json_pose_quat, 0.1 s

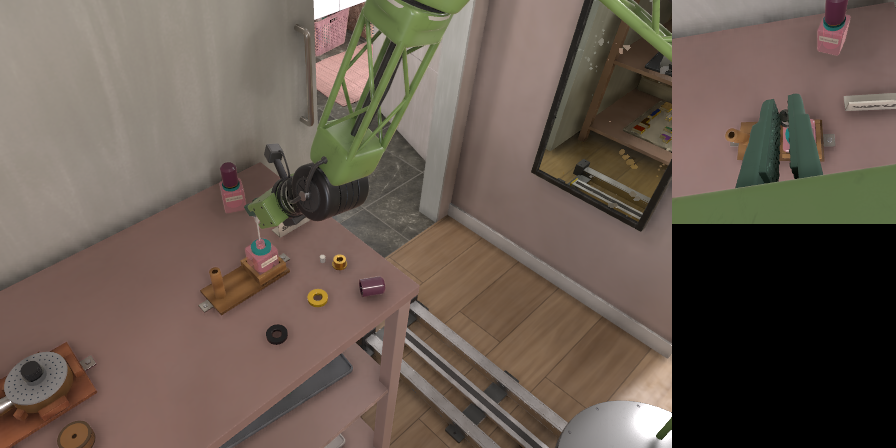R 991 -41 1019, 70 -36 -61, -46 -89 0, 10. Base. Camera 693 659 1689, 14 -71 -69, -98 -19 0
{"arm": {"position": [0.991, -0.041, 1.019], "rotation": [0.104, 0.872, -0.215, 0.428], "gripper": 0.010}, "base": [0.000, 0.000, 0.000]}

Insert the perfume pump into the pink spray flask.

{"arm": {"position": [0.991, -0.040, 1.011], "rotation": [0.103, 0.872, -0.214, 0.428], "gripper": 0.006}}
